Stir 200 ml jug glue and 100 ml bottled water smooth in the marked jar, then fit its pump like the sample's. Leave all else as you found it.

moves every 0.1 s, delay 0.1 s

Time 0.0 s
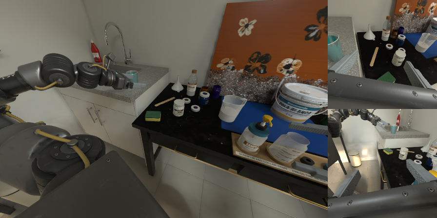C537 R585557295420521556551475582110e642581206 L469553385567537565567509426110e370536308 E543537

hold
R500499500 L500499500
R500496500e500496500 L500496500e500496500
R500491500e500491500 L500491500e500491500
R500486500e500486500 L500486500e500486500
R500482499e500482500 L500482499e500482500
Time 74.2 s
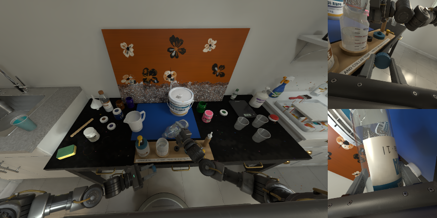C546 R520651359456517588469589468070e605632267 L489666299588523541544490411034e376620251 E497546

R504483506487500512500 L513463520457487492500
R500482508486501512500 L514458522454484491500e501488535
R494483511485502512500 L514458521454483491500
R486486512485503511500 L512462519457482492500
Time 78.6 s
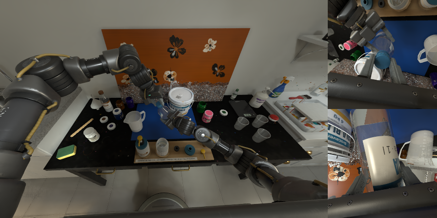C546 R504638373451545575433536435070e595624290 L496605364534593516408530524034e418538325 E497546

L501501500
hold
hold
L501500499508521503500
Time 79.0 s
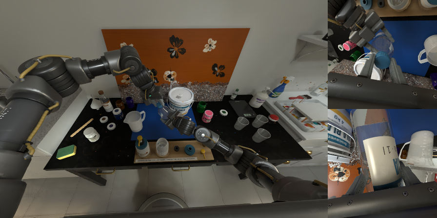C546 R504638373451545575433535435070e595624290 L496606364534593516407530524034e419539325 E497546

L501500500516542507500e499487498
L501500499520554509500
L501500499520554509500
L501500499521555509500
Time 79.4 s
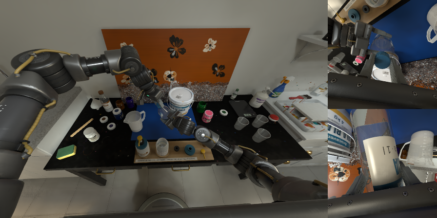C546 R504638373451545575433535435070e595624290 L496606364534593516433512573034e419535324 E497546

L501500500521555509500e504485498
L501500500521555510500
L501500499521555509500
L501501499520555509500
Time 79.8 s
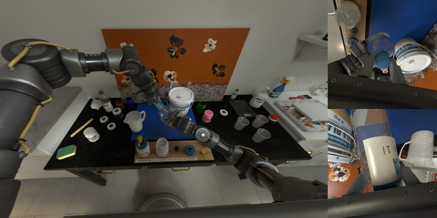C546 R504638373451545575433535435070e595624290 L496606364534593516494485599034e420529324 E497546

L500501500520555509500e505485497
L500500500521555509500
L501500499521555509500
L501500499521555509500e507484496
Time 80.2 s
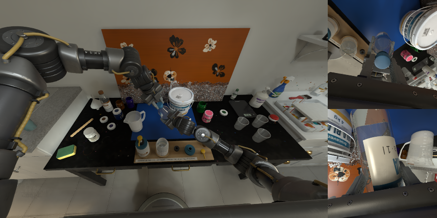C546 R504638373452545575433536435070e595624290 L496606364534593516572464560034e421523322 E497546

L501501499521555509500
L500501500521555509500
L500501500520554509500
L500501500520554509500e510486496
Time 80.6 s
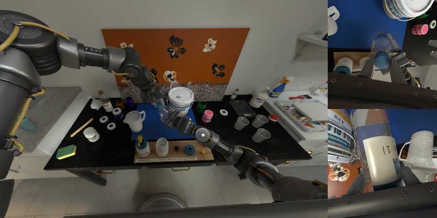C546 R504638373452545575433536435070e595624290 L496606364533593516594470482034e424517321 E497546

L501500500521555509500
L501500500521556509500e505493498
L501500500521556509500e500500500
L500501500520555509500e498503501
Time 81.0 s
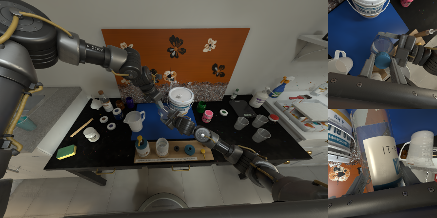C546 R504638373452545575433536435070e595624290 L496606364533593516555495416034e428512319 E497546

L500501501520554509500e498503501
L501501501520555509500e498503501
L501501500519552508500e499502501
L501501499513536505500
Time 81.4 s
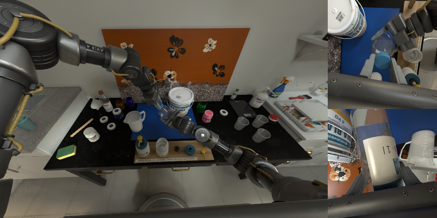C546 R504638373452545576432536436070e595624290 L496607364533593516484523404034e428513319 E497546

hold
L500501499503506501500
hold
hold
